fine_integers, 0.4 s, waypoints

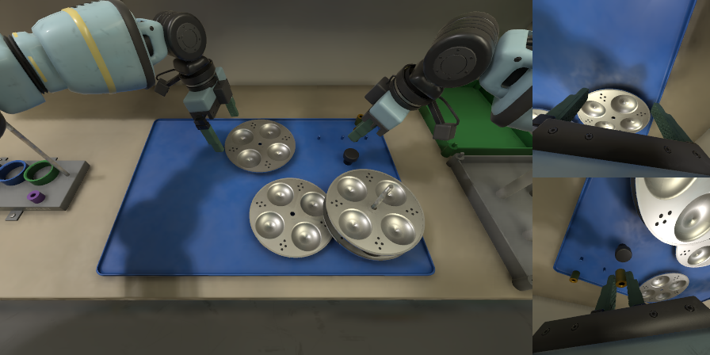R 549 -195 89, 24 28 -93, -77 64 0, 18. L 601 95 49, -5 -25 -97, 98 -21 0, 110. Base. Head 0 56. Camera 192 0 441, 56 0 -83, 0 -100 0
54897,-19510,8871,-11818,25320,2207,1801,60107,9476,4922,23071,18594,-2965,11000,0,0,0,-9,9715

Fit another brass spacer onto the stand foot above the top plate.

40907,-19490,16651,-17220,22488,3247,976,60109,9489,4923,23072,18596,-2956,11000,7,0,0,-9,9711
